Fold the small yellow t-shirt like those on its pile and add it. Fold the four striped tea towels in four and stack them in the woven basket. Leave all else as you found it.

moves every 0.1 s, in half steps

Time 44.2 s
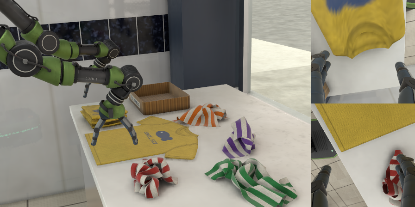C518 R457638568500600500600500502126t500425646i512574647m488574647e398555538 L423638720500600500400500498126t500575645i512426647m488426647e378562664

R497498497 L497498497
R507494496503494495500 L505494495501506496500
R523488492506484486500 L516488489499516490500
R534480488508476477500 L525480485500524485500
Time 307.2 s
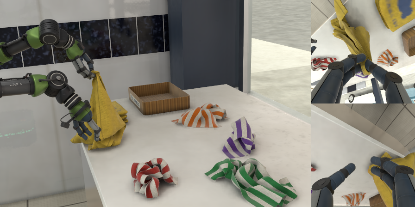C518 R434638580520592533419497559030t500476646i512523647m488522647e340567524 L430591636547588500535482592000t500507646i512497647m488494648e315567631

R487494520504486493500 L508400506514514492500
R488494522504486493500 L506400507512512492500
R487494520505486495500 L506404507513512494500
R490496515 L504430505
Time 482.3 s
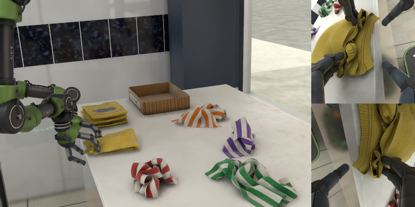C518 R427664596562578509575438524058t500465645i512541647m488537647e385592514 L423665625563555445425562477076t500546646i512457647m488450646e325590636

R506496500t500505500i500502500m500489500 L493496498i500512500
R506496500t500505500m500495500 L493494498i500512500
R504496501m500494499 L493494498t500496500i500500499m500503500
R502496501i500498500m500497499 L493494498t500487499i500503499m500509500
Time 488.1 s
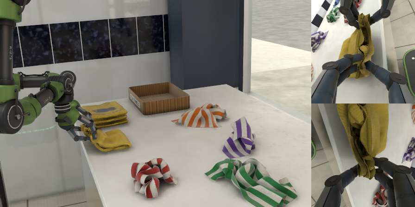C518 R430646598564576510573436523002t500496645i512518645m488512648e384592514 L422646626563556446425562476002t500508643i512491646m488487645e319587634

R529454508502500491500 L529454508
R529454508502500491500 L531454508
R527456509502500491500 L530456510499500498500
R521468507 L521466507
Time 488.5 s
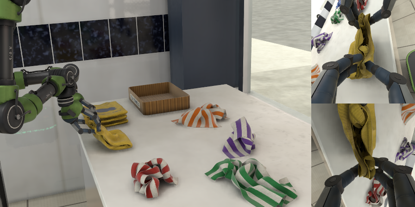C518 R435639599567574510571433522002t500496645i512518645m488512648e383593515 L426639627564555446426562476002t500508643i512491646m488487645e322589635

hold
R504492501 L504492501
hold
hold
hold
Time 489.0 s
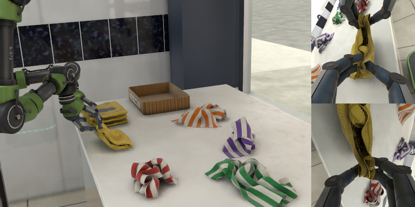C518 R436637600568573510570432522002t500496645i512518645m488512648e383593516 L427637627564555446426563476002t500508643i512491646m488487645e323589636

hold
R515482500501498498500 L515482500500498500500
R532466501503496495500 L527464501500496500500
R544450502504494491500 L540450501
R551446502503494489500 L544446502501494502500
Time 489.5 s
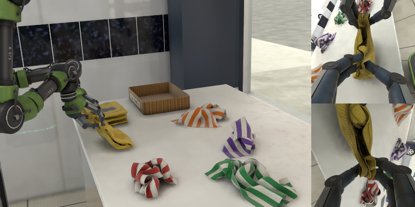C518 R440633600569571512568430522002t500496645i512518645m488512648e383593517 L430633627564555447426562475002t500508643i512491646m488487645e325590637

R551444502503494489500 L546442501
R551444502503494489500 L546442501501494502500
R551442504505494488500 L546442501500494500500
R551444504505492488500 L544446500498492501500
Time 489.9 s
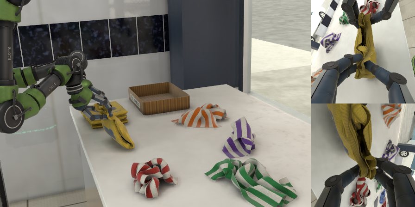C518 R448625600572567516563426523002t500496645i512518645m488512648e381594520 L438624628566556449426562473002t500508643i512491646m488487645e331593640

R548454501504484491500 L532454495499484502500
R543466498504476491500 L522464490497476503500
R541474497504470493500 L512472482497470505500
R537476498504468493500 L507476479495466504500
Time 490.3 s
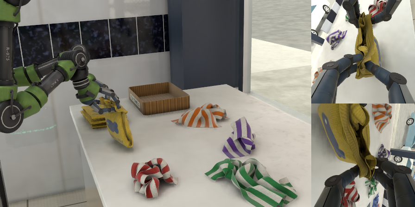C518 R456618601573563526557423528002t500496645i512518645m488513648e379594522 L443618627570557456429560465002t500508643i512491646m488487645e333593642

R537478498504466493500 L505476480495466505500
R537478498504466493500 L505478480495464505500
R537480500502466493500 L507478481495466505500
R535482500502466493500 L507482479495466504500
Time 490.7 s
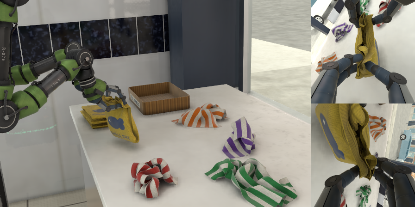C518 R461615601569560540549420536002t500497644i512518645m488513648e376594524 L444615624575558468435557450002t500508643i512491646m488487645e330592645

R532486501503464495500 L502488479495466504500
R527492501503464497500 L499492475495464504500
R523496500503466497500 L497496474495464504500
R521498500503466497500 L497496474493464504500
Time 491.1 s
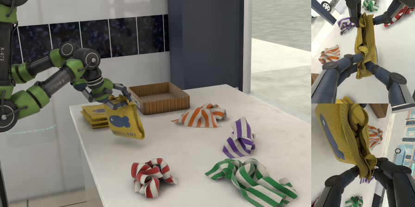C518 R466613602561558554539419543001t500497644i512518645m488513648e375594528 L445613621578559482444554437002t500508643i512491646m488487645e327592650

R519500501503466497500 L497498474493466504500
R519500503501466498500 L497498474493466504500
R519500503501466498500 L496498472493466504500
R519500503501464498500 L496498472493466504500
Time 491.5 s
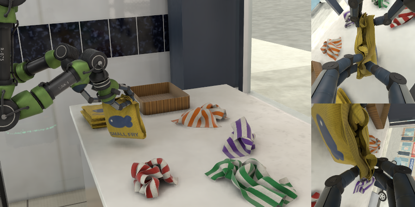C518 R469613602551557565530418548001t500497644i512518645m488513648e376595532 L444613617579561495456551426002t500508643i512491646m488487645e327591655

R518498503501464498500 L498498471492466502500
R516498504502464499500 L501500473492466502500
R514498504502466499500 L501500473490466503500
R514500504502466499500 L500500471490466503500
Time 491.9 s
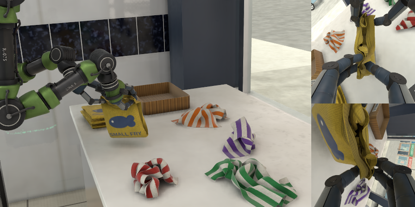C518 R471613603538556574519417552001t500497644i512518645m488512648e380596536 L445613613578562507470547417002t500508643i512491646m488487645e331592660

R512498505502466499500 L500498471490466501500
R512498505502466499500 L502498470490466501500
R512498505502466499500 L502498470490466501500
R510500506502466499500 L502498470490466503500
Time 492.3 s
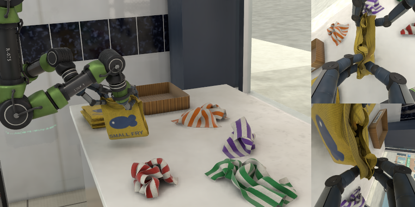C518 R473613604524555580510416554001t500497644i512518645m488512648e386597539 L445613609575564518485542410002t500508643i512491646m488487645e336593662

R510500506502466499500 L502498470490466501500
R508500506500466500500 L503500472490466501500
R508498506500466500500 L504498472489466499500
R506498507502466499500 L506498471489466499500
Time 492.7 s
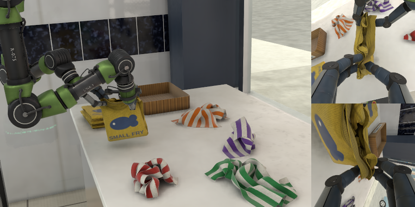C518 R474614605509554584499416554001t500497644i512518645m488512648e392597542 L446613605571565528502537407001t500508643i512491646m488487645e343595660

R504498507502466499500 L508498471489466499500
R504498505502464499500 L506498471489466499500
R504498505502464499500 L506498471489466497500
R504498505500464500500 L506498471491466496500
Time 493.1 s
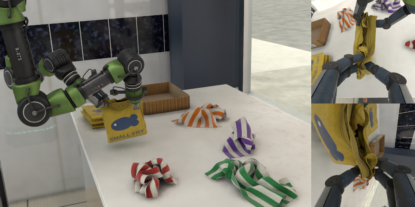C518 R475613606493553584489415552000t500498644i512518645m488512648e399597544 L447613601565567536519532407001t500508643i512491646m488487645e350596656

R502498508500466500500 L506500471491466496500
R502498508502468499500 L507498473491468498500
R502498506502476499500 L505498480493476498500
L503498487496486499500
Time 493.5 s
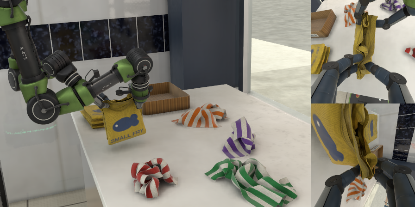C518 R475614607478553582481415549000t500498644i512518645m488512648e405596546 L448613597559568544535527410001t500508643i512491646m488487645e355597651

R499498502500494500500
L498498499
hold
hold
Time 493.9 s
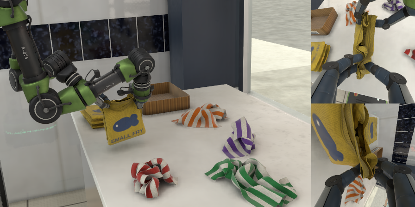C518 R475613608476552582479415549000t500498644i512518645m488512648e407596546 L448613596558568545538526411001t500508643i512491646m488487645e356597650

hold
hold
hold
hold
hold
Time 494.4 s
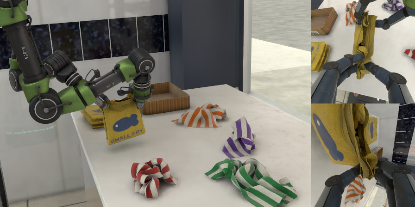C518 R475613608476553582479415549000t500498644i512518645m488512648e407596546 L448613596558568545538526411001t500508643i512491646m488487645e356597650

hold
hold
hold
B500506500
B500517500
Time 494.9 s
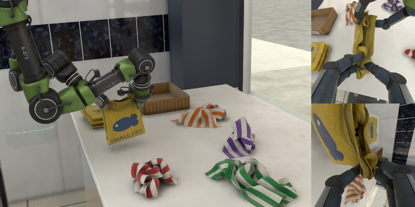C518 R475613608476552582479415548000t500498644i512518645m488512648e406596547 L448613597558568545538526411001t500508643i512491646m488487645e356597650

R497498503 B500531500
B500543500
B500553500
B500561501
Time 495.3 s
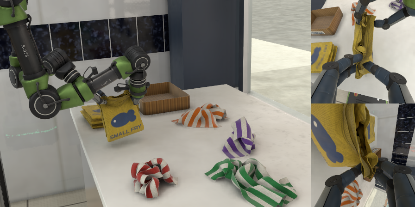C518 R470613624476552582479415548000t500498644i512518645m488512648e401596562 L443613612558568545538526411001t500508643i512491646m488487645e350597666

B500565501
B500565500
B500562500
B500557500
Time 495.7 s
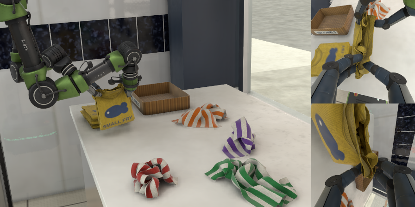C518 R462613650476553582479415549000t500498644i512518645m488512648e393596588 L435613639558568545538526411001t500508643i512491646m488487645e343597692

B500549500
B500538500
B500526500
B500513500
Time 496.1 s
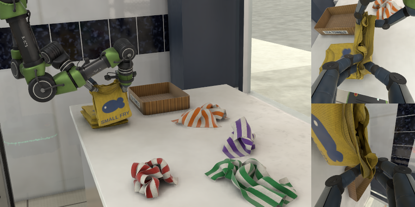C518 R457613667476553581479415549000t500498644i512518645m488512648e388596604 L430613656558568544538526411001t500508643i512491646m488487645e338597708

hold
hold
hold
hold
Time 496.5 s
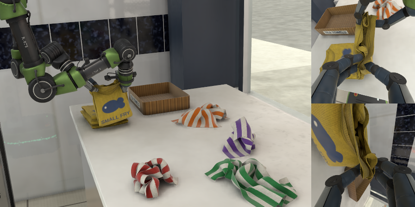C518 R457614666476552582480415548000t500498644i512518645m488512648e388596605 L430613655558568545538526411001t500508643i512491646m488487645e337597708

hold
hold
hold
hold
